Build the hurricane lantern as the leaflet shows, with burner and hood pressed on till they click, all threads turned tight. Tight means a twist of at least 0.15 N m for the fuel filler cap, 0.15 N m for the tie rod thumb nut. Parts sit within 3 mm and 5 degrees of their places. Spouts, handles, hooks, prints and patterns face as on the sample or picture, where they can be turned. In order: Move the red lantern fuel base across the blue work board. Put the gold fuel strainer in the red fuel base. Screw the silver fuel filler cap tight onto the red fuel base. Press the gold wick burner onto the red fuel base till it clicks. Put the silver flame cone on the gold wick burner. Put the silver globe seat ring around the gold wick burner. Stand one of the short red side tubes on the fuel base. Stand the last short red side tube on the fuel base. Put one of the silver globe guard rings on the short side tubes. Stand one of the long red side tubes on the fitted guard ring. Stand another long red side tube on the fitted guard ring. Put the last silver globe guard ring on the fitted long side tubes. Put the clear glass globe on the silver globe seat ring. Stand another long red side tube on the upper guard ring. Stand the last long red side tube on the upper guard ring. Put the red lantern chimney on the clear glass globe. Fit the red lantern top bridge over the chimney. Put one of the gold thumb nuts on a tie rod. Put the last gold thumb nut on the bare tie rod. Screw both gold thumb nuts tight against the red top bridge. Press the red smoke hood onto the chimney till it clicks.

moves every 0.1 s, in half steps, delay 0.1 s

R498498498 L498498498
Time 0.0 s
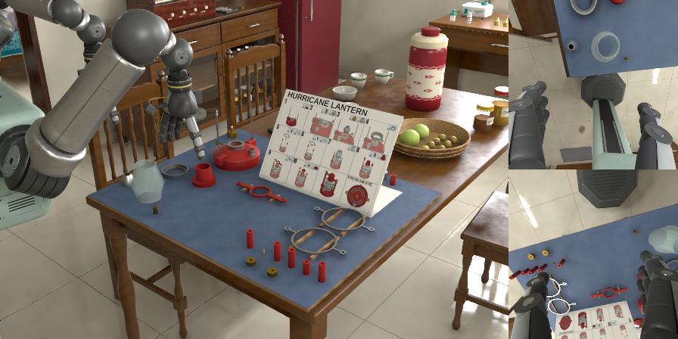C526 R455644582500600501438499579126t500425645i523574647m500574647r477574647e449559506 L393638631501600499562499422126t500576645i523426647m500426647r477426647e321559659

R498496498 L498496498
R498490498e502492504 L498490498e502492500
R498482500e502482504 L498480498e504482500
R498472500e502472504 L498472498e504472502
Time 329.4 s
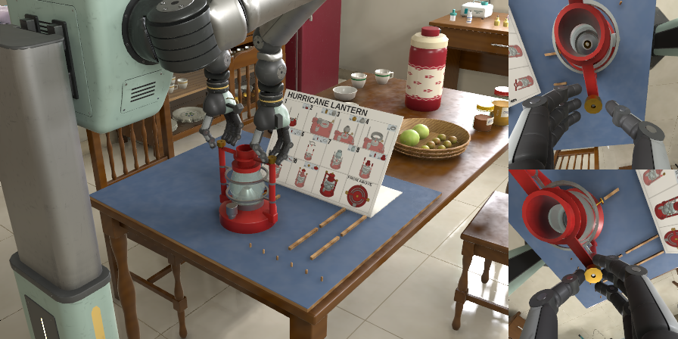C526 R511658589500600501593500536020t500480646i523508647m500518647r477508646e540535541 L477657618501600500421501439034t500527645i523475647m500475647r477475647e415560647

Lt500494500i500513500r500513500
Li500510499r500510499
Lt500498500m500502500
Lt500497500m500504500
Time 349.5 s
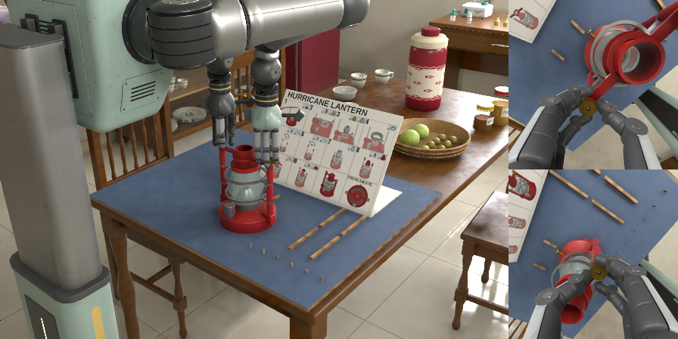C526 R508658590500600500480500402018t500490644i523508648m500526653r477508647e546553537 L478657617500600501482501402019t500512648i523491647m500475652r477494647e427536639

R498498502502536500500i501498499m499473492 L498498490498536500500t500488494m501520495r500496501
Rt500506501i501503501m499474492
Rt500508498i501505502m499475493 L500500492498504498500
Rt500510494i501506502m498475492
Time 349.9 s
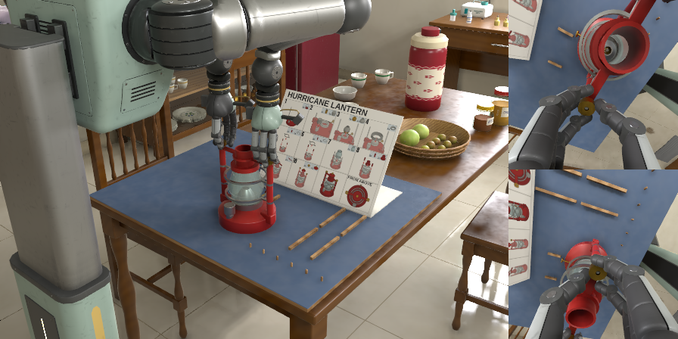C526 R509658590500600500465500406018t500489648i523506647m500524653r477508647e546554536 L477657617500600501468501405019t500510647i523491647m500473652r477493647e427535639

R494498504
Rt500501498i500504501m500480495 Lt500500499m500517497
Rt500500501i500501500m500493499 Lm500506499r500499500
R494496502502498500500t500500501i500501500m500499500 L502498492498500500500t500499500m500499500r500499500
Rt500500501m500501500r500501500 Lt500499500i500499500
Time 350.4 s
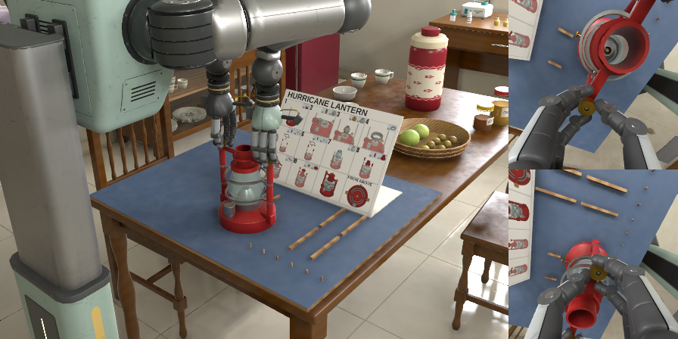C526 R509658590500600500465500406019t500488647i523507647m500525653r477508647e546554536 L478657617500600501468501405020t500511647i523491647m500473652r477492647e427535639

R494498502500496500500t500499500r500502500 L502500494498498498500t500501500i500498500r500499500
Ri500502500m500499499 Lm500500499r500498500
R492498500500490500500t500496500i500504500m500501499r500504500 L502498498500492500500t500504500i500496500m500498499r500496500
R490496496502452500500t500494499i500507499m500498497r500507500 L506496502500454500500t500507499i500494500m500501497r500492500
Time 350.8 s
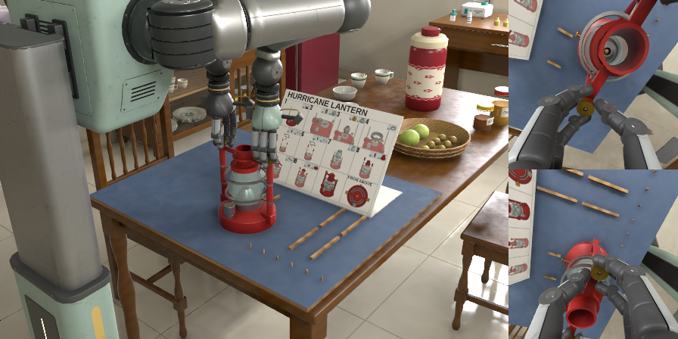C526 R509658591500600500466500406023t500488648i523508648m500528653r477509647e546554536 L478657616501600500469501405023t500511647i523490647m500470652r477491647e427535639

R488496490502412500500t500493498i500510499m500494495r500509500e496474506 L510496508500414498500t500508499i500491500m500504496r500488500
R488496486500392500500t500493498i500514498m500493493r500511500 L508496512500392498500t500509499i500490500m500503496r500485499
R492498486500386500500t500492498i500516498m500496493r500511500 L506498514500386500500t500510499i500489500m500500498r500483499
R496500486500386500500t500491499i500514500m500501495r500512500 L500502512500388500500t500511499i500488500m500495499r500487499
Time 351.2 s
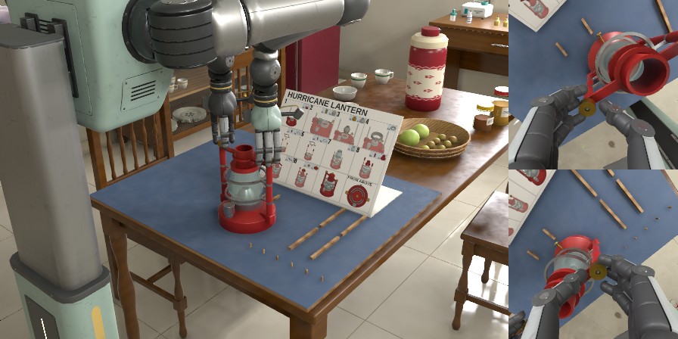C526 R507657589500600501532501405026t500480646i523520646m500524647r477520647e545548537 L479657618501600500534500406029t500520646i523480647m500473648r477478646e424541642

R500500488500392500500t500490500i500508501m500505497r500511500 L498500510500392500500t500509499m500496499r500495500
R500498492500434500500t500493500i500502501m500506499r500506500 L498500504500432500500i500496499m500498499
R500498496500478500500m500504503r500502500 Li500499500m500501500r500502501
Rm500501503r500499499 L498498498m500502500
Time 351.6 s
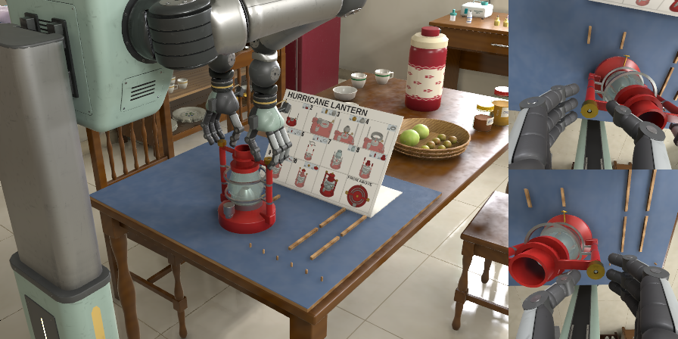C526 R507658587500600501581501442040t500471645i523530646m500528643r477531647e545545537 L480657621501600500582500443042t500529645i523471646m500470647r477470646e422546644

Rr500498500 Lr500501500
R498498498m500499501r500498500
R496498498
R494500496
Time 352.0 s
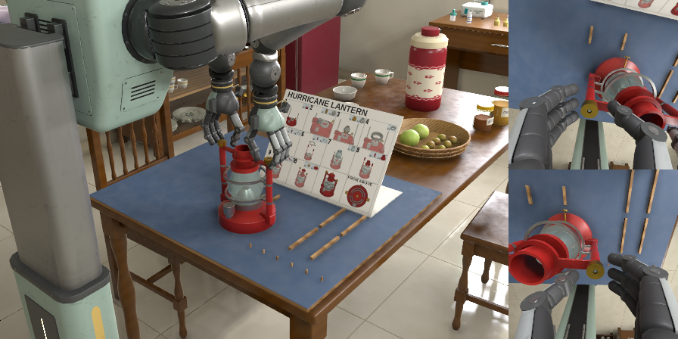C526 R507658587499600501581501442041t500470645i523529646m500529646r477529647e545545537 L479657620500600500582500443041t500530645i523471647m500471647r477471646e422545644

hold
R498498498
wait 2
Rt500510499i500490500m500491500r500491500
Rt500520500i500489502m500488502r500488502
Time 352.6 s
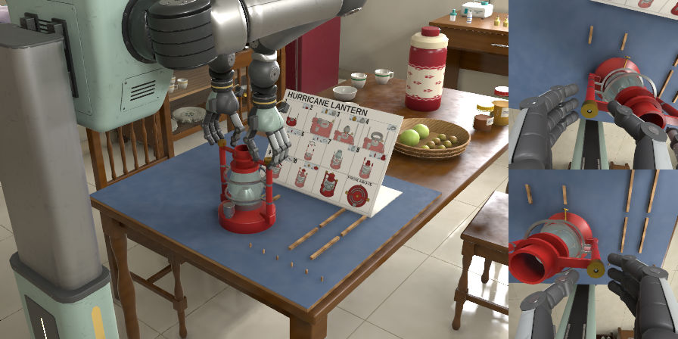C526 R507658587499600501581501442041t500470645i523529646m500529646r477529647e545545537 L479657620500600500582500443041t500530645i523471647m500471647r477471646e422545644

Ri500488502m500488502r500488502
Ri500487500m500487500r500486500
Ri500488498m500485498r500489498
Rt500510498i500488497m500483496
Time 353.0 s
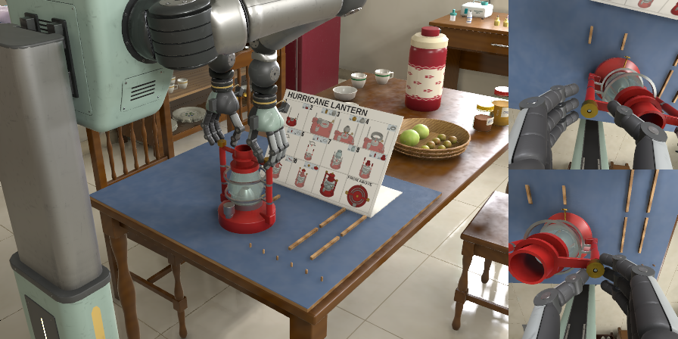C526 R507658587500600501581501442017t500485646i523517648m500520649r477515648e545545537 L479657620500600500582500443041t500530645i523471647m500471647r477471646e422545644

Rt500514496i500485496m500484496
Rt500519493
Rt500523490
Rt500526486
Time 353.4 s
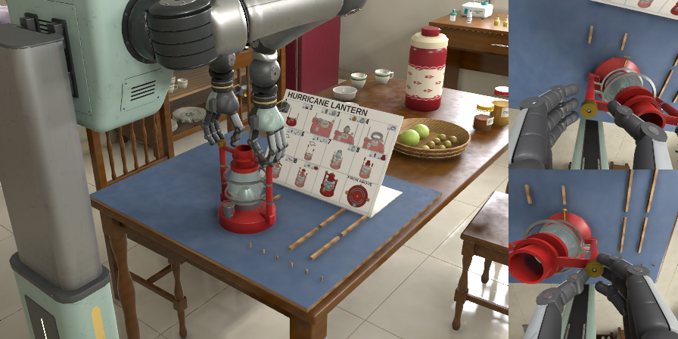C526 R507657587500600501581501442015t500487647i523515649m500519650r477508646e545545537 L480657620500600500582500443041t500530645i523471647m500471647r477471646e422545644

Rt500527484
hold
Lt500492500i500510500m500509500r500509500
Lt500480500i500513501m500513501r500512502
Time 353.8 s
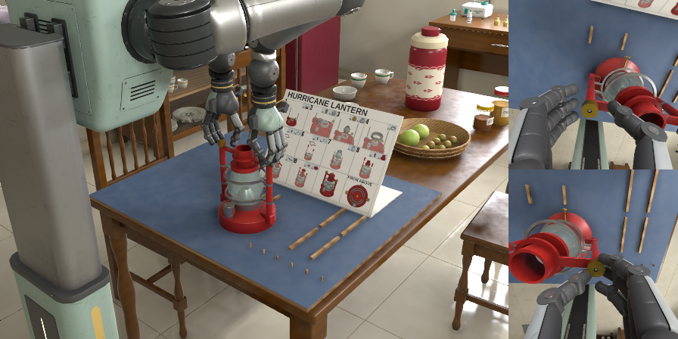C526 R506657587500600501581500442014t500489645i523516650m500520651r477508646e545545537 L479657620501600500582500443038t500529645i523473647m500473647r477473647e422545644

Li500513501m500513501r500512501
Li500514499m500514499r500514499
Lm500515499r500511499
Lt500491499m500517497r500514498
